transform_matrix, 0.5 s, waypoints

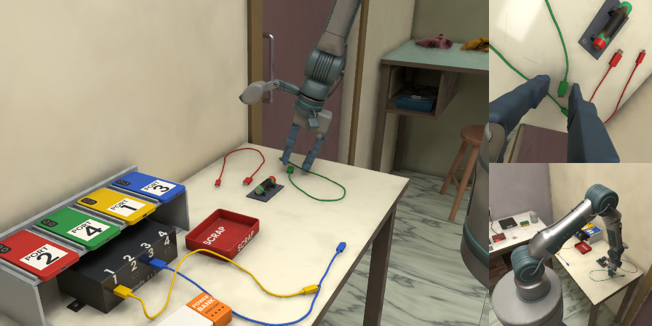R 591 66 36, 25 15 -95, 83 48 30, 36. Camera -64 947 526, 61 -67 -41, -74 -67 -1
matrix: -0.503 0.826 0.254 0.591 0.864 0.479 0.154 0.066 0.005 0.297 -0.955 0.036; gripper: 0.036

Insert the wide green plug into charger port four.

matrix: -0.508 0.823 0.256 0.591 0.862 0.485 0.150 0.068 -0.001 0.297 -0.955 0.032
